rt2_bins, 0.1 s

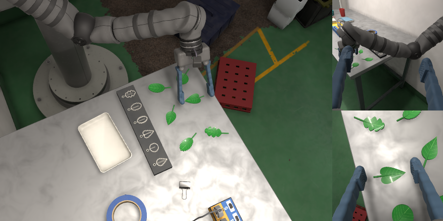R 664 -225 37, 35 -48 -81, -80 -60 1, 84. L 410 129 303, 4 -98 -19, -100 -3 -8, 124. Camera 694 -717 1029, -9 38 -92, 94 34 4

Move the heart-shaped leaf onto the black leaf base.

0 128 128 126 128 128 128 94 128 128 128 128 128 128 0
